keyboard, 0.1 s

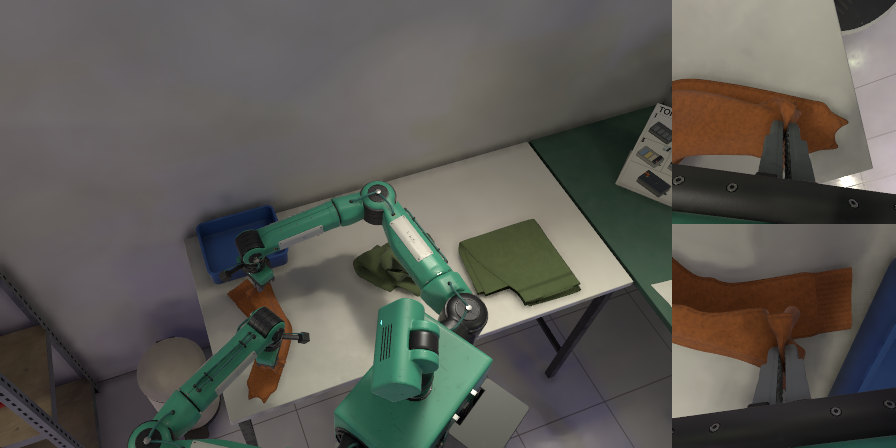R -241 1560 927, 0 100 0, -70 0 71, 4. L -183 1565 696, 0 100 0, -21 0 -98, 4. Base. Camera 1650, -1 80 60, 100 1 0

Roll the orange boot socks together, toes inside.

R> a2 f4 s2 L> a4 f3 s2
